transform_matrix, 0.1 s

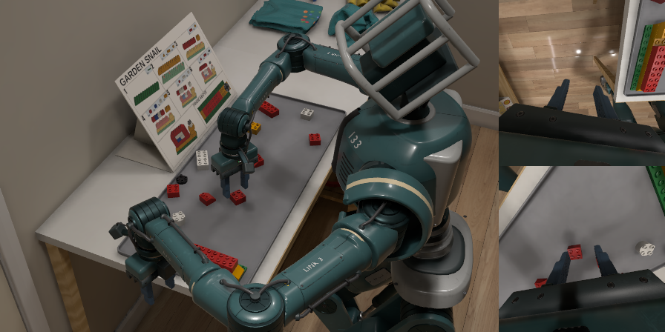R 412 -85 76, 0 0 -100, 62 79 0, 46. L 461 316 141, 0 1 -100, -45 -89 -1, 46. Base. Camera 73 1073 1188, 19 -73 -65, -97 -25 -1
right matrix: -0.786 0.618 0.000 0.412 0.618 0.786 -0.004 -0.085 -0.002 -0.003 -1.000 0.076; gripper: 0.046
left matrix: 0.891 -0.455 0.002 0.461 -0.455 -0.891 0.009 0.316 -0.002 -0.009 -1.000 0.141; gripper: 0.046
base: 0.000 0.000 0.000

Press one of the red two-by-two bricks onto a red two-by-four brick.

right matrix: -0.747 0.665 -0.009 0.416 0.665 0.747 -0.006 -0.114 0.003 -0.010 -1.000 0.057
left matrix: 0.891 -0.455 0.002 0.461 -0.455 -0.891 0.010 0.316 -0.002 -0.010 -1.000 0.141
